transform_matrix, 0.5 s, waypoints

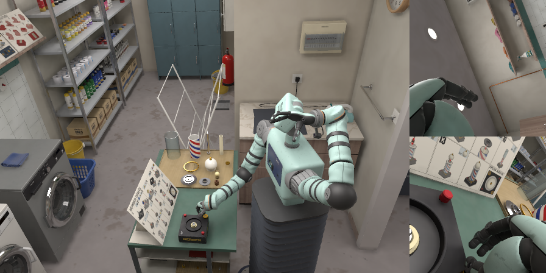R 425 -122 936, 0 0 -100, 37 -93 0, 14, tips 15 38 100, 21 64 105, 5 65 105. L 156 254 1711, 81 55 -21, -58 69 -44, 81, tips 13 10 103, 18 -89 104, 3 -90 105. Base. Camera 545 1124 2340, -11 -81 -57, -98 17 -6
right matrix: 0.930 0.368 -0.003 0.425 0.368 -0.930 -0.004 -0.122 -0.004 0.003 -1.000 0.936; gripper: 0.014; thumb: 0.015 0.038 0.100; index: 0.021 0.064 0.105; middle: 0.005 0.065 0.105
left matrix: 0.096 -0.577 0.811 0.156 -0.480 0.687 0.545 0.254 -0.872 -0.442 -0.211 1.711; gripper: 0.081; thumb: 0.013 0.010 0.103; index: 0.018 -0.089 0.104; middle: 0.003 -0.090 0.105
base: 0.000 0.000 0.000

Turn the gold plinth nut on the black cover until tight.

right matrix: 0.928 0.372 -0.006 0.421 0.372 -0.928 0.003 -0.115 -0.005 -0.005 -1.000 0.934; gripper: 0.064; thumb: 0.011 -0.011 0.101; index: 0.021 0.066 0.105; middle: 0.006 0.066 0.105
left matrix: 0.098 -0.576 0.812 0.154 -0.481 0.687 0.545 0.259 -0.871 -0.444 -0.210 1.711
